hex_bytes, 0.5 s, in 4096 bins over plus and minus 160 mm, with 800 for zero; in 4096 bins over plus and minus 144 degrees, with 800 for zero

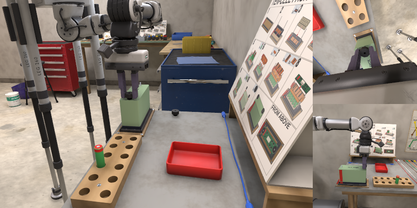R -83 204 596, 0 100 0, -97 0 25, 24. Camera 327, -1 37 93, 100 3 0

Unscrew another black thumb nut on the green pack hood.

8037F57FE7FC7FF479D7C
